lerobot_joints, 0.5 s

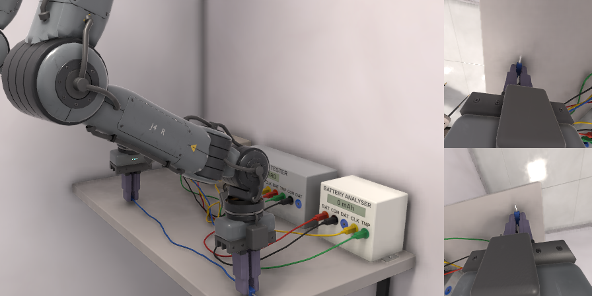R joints -28 7 -15 95 16 -68 91, 221 -229 24, 0 -10 -100, -100 -1 0, 10. L joints -32 5 0 97 3 -66 92, 206 302 24, 0 10 -99, 100 4 0, 10. Torso joints 721. Base. Camera -226 -906 476, 49 84 -25, 87 -50 1
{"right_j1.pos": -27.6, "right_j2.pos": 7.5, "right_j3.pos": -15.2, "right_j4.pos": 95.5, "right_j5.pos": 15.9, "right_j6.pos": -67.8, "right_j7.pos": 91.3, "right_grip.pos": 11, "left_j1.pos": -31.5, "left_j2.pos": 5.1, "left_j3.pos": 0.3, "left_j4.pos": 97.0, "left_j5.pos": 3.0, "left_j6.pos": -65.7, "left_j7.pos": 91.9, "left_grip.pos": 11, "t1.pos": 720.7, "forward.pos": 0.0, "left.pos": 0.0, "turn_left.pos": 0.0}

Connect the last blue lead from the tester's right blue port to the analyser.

{"right_j1.pos": -22.9, "right_j2.pos": 14.2, "right_j3.pos": -24.8, "right_j4.pos": 106.5, "right_j5.pos": 20.4, "right_j6.pos": -81.0, "right_j7.pos": 87.4, "right_grip.pos": 0, "left_j1.pos": -30.1, "left_j2.pos": 14.9, "left_j3.pos": -18.6, "left_j4.pos": 113.0, "left_j5.pos": 16.8, "left_j6.pos": -81.5, "left_j7.pos": 96.6, "left_grip.pos": 0, "t1.pos": 720.5, "forward.pos": 0.0, "left.pos": 0.0, "turn_left.pos": 0.0}
